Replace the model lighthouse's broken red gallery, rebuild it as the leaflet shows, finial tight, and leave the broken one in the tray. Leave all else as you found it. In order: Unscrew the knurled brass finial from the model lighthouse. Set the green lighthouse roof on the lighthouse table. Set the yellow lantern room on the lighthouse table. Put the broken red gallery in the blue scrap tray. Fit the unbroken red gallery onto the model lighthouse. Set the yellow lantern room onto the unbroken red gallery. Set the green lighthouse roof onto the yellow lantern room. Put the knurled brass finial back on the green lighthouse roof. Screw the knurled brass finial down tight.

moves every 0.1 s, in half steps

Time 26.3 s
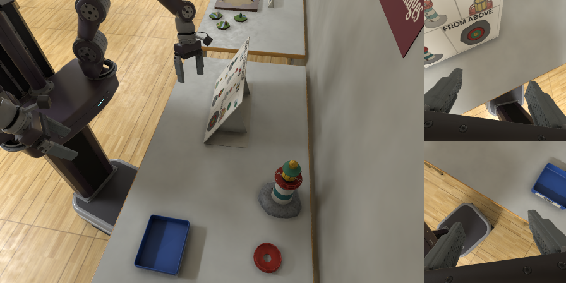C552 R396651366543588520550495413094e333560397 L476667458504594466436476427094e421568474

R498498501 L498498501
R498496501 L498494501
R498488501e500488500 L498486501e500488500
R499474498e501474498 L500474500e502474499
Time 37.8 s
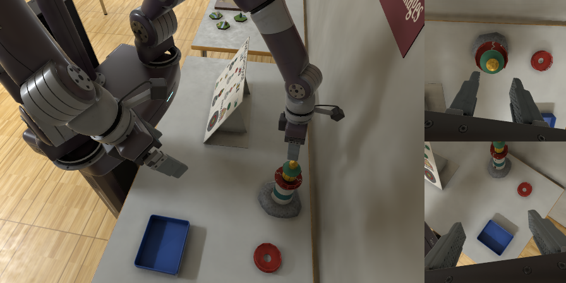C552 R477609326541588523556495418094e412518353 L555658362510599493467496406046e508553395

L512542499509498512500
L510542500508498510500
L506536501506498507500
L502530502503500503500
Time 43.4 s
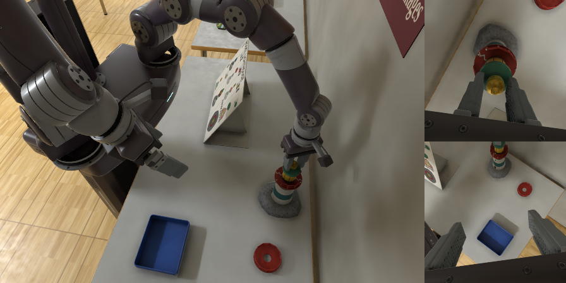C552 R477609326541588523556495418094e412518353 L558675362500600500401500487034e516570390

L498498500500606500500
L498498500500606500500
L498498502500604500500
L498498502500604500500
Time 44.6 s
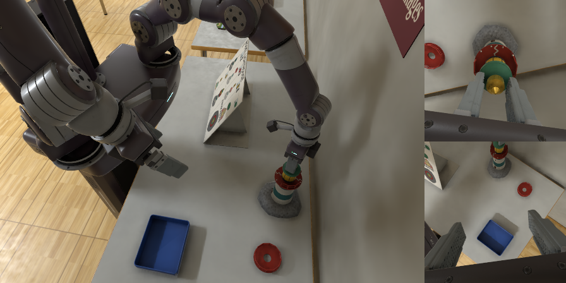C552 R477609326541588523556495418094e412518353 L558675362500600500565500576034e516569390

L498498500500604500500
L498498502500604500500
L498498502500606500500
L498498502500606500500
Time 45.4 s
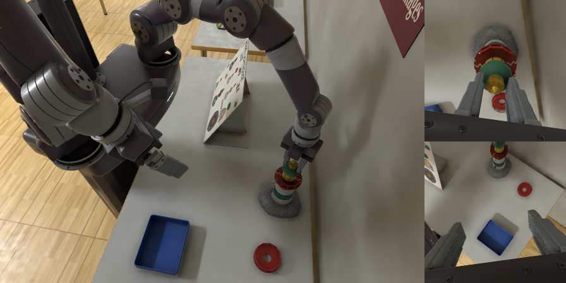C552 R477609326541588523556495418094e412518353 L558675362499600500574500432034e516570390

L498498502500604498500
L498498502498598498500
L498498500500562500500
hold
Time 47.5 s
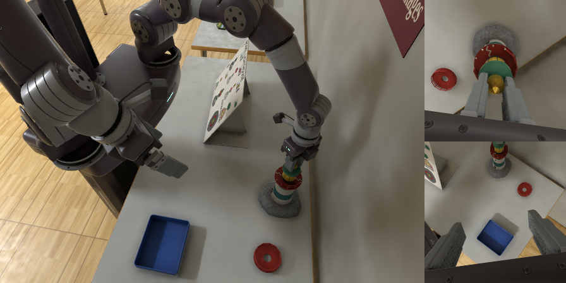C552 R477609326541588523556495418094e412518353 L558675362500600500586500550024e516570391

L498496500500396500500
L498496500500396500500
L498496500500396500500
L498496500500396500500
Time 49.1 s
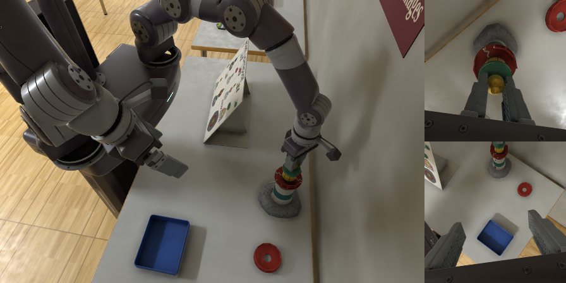C552 R477609326541588523556495418094e412518353 L558675362500600499417499445024e516570391

L498496500500478500500
hold
hold
L498496500500500500510
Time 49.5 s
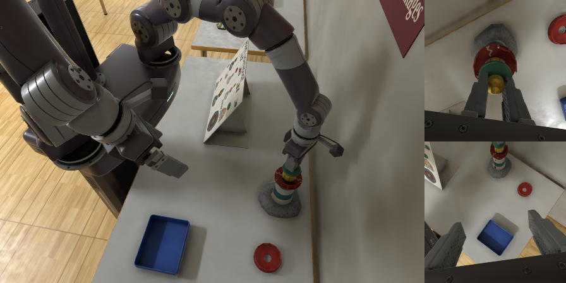C552 R477609326541588523556495418094e412518353 L558675362500600499428499430024e516570391

hold
hold
L498500502
L498500502500508500500
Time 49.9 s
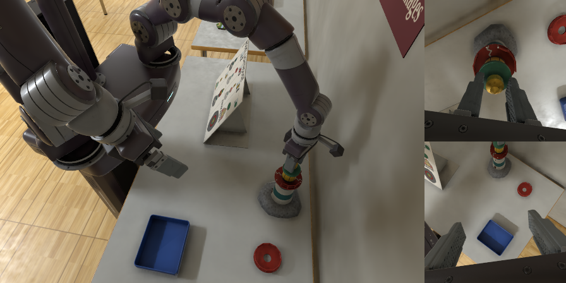C552 R477609326541588523556495418094e412518353 L558675362500600500428499430034e516569391

L498498502500546500500
L498498502500584500500
L498498500500602500500
L498500500500604500500
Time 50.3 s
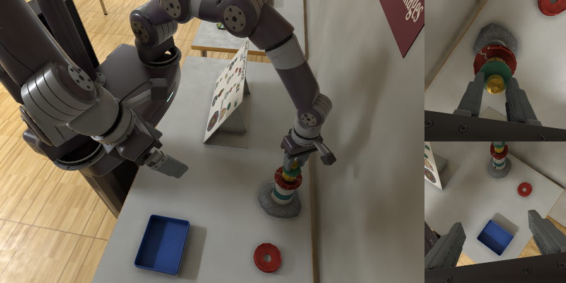C552 R477609326541588523556495418094e412518353 L558675362500600500403500477034e516570391

L498498502500604500500
L498498502500604500500
L498498502500606500500
L498498500500606500500
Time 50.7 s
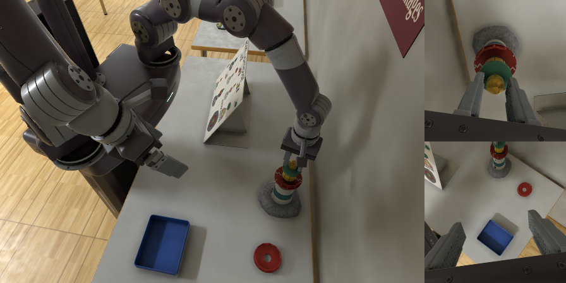C552 R477609326541588523556495418094e412518353 L558675362500600500416500554034e516569391

L498498500500604500500
L498498502500604500500
L498498502500604500500
L498498502500606502500
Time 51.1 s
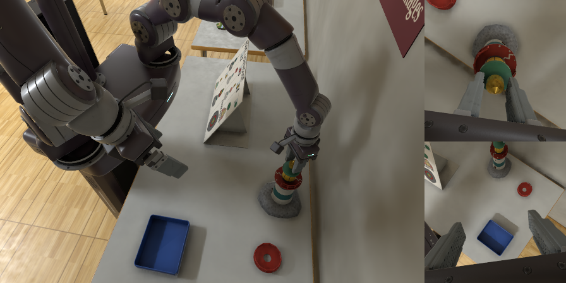C552 R477609326541588523556495418094e412518353 L558675362501600500480500598034e515569391

L498498500500606502500
L498498500500604500500
L498500500500604500500
L498498502500604500500
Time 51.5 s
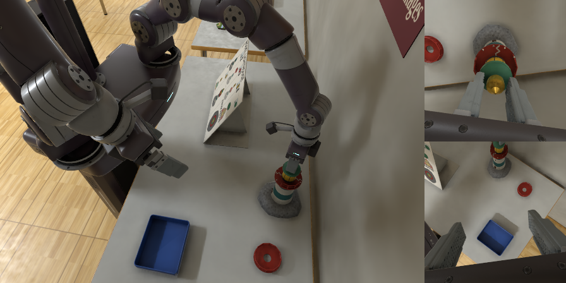C552 R477609326541588523556495418094e412518353 L558675362500600500557500582034e516570391

L498498502500604500500
L498498502500604500500
L498498500500606500500
L500498500500604500500
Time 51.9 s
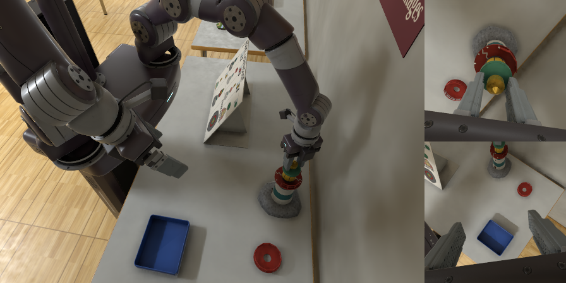C552 R477609326541588523556495418094e412518353 L558675362500600500599500516034e516569391

L500498500500604500500
L498498502500604500500
L498498502500604500500
L498498502500606500500
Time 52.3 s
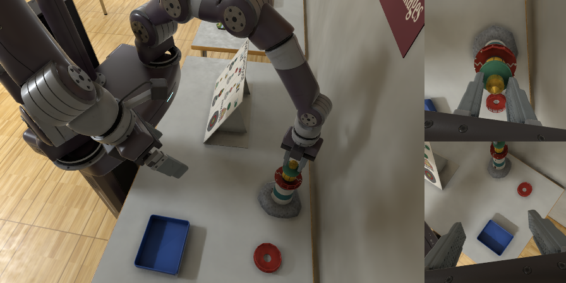C552 R477609326541588523556495418094e412518353 L558675362500600500580500441034e516570391

L498498500500606500500
L498500500498598500500
L498500502498560500500
L498498502500520498500
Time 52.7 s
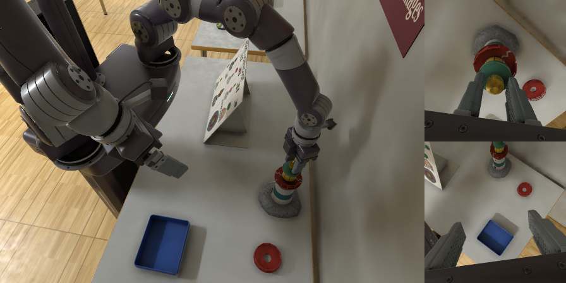C552 R477609326541588523556495418094e412518353 L558675362499600500529500404034e516570391

hold
L498498500500498500484
hold
hold
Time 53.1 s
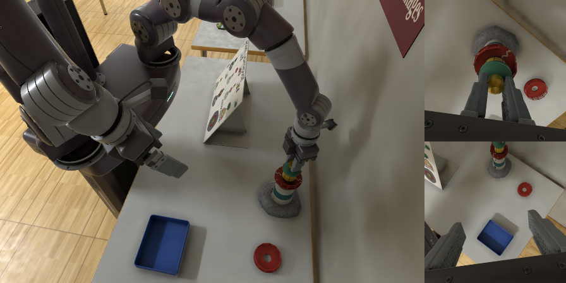C552 R477609326541588523556495418094e412518353 L558675362500600500526500403024e516570391

hold
L498498502500494500493
L498498502500456500504
L498498502500416500500
L498498502500398500500
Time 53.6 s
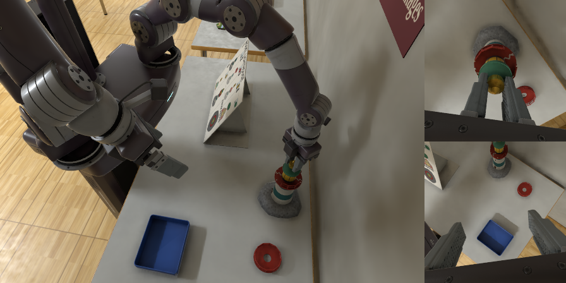C552 R477609326541588523556495418094e412518352 L558675362500600500556500417024e516570391

L498498502500396500500
L498498502500396500500
L498498502500396500500
L498498502500394500500
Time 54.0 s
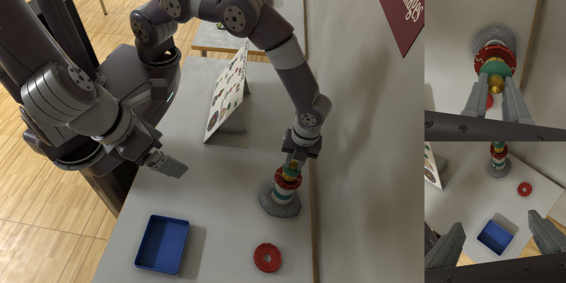C552 R477609326541588523556495418094e412518353 L558675362500600500598500482024e516570391

L498498502500394500500
L498498502500394500500
L498498502500396500500
L498498502500396500500
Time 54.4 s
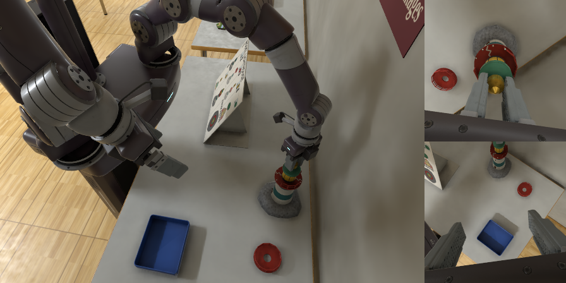C552 R477609326541588523556495418094e412518353 L558675362500600499581500559024e516570391

L498498502500396500500
L498498502500394500500
L498498502500394500500
L498498500500396500500
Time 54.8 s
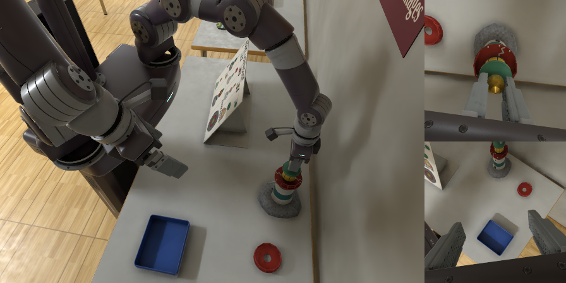C552 R477609326541588523556495418094e412518353 L558675362500600499514501599024e516570391

L498498500500396500500
L498498500500396500500
L498498500500394500500
L498498500500394500500
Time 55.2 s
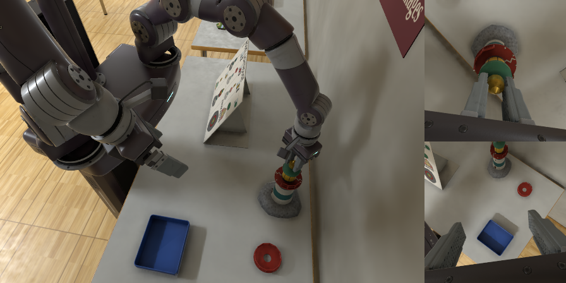C552 R477609326541588523556495418094e412518353 L558675362500600499438500579024e516570391

L498498500500394500500
L498498500500396500500
L498498500500396500500
L498496500500394500500
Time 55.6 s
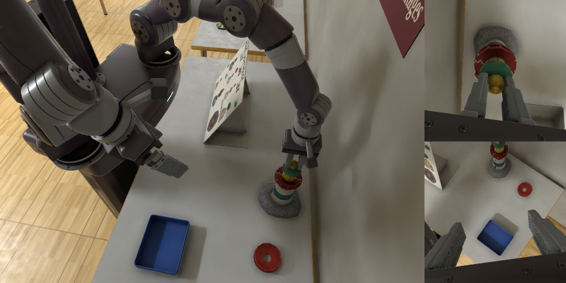C552 R477609326541588523556495418094e412518352 L558675362500600499401500510024e516570391

L498496500500396500500
L498496500500396500500
L498496500500402500500
L498496500500438500500
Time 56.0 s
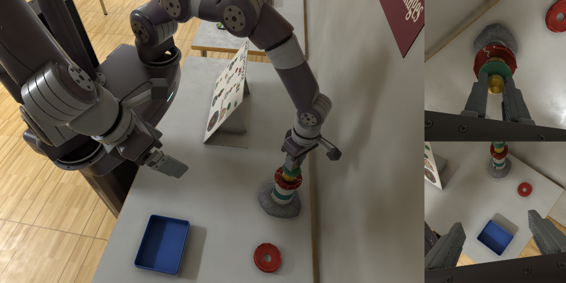C552 R477609326541588523556495418094e412518353 L558675362500600500422500437024e515569391

hold
hold
hold
L498498500500500500510
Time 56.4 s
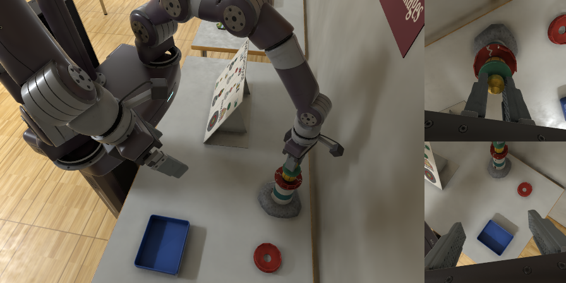C552 R477609326541588523556495418094e412518353 L558675362500600500428500431024e515569391

hold
hold
hold
L498498502500524500500
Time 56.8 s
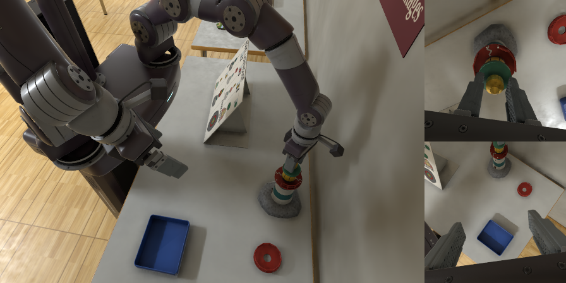C552 R477609326541588523556495418094e412518353 L558675362500600500426500432034e515569391

L498498502500566500500
L498498502500596500500
L498498502500604500500
L498498500500606500500
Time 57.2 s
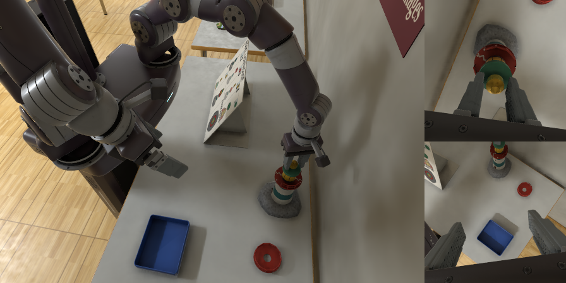C552 R477609326541588523556495418094e412518353 L558675362500600500400500496034e515569391

L498500500500606500500
L498500502500604500500
L498498502500604500500
L498498502500604500500
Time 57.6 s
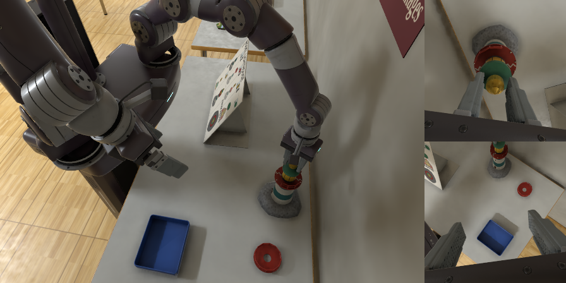C552 R477609326541588523556495418094e412518353 L558675362500600500421500562034e515569391

L498498500500606500500
L498498500500604502500
L500498502500604502500
L500498502500606500500
